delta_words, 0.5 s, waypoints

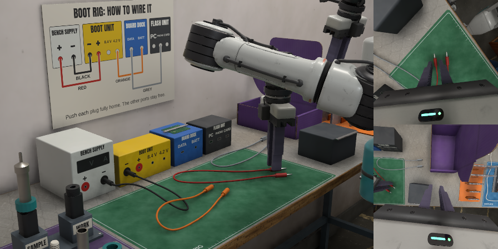R 413 267 1367, -16 97 19, 77 0 64, 23. L 224 463 1156, 0 100 0, 17 0 -99, 22. Base. Camera 485, 0 29 96, 100 1 0

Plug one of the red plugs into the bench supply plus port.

R right 0 tipaway 0 L down 9 tipaway 0 close 22 B500500500
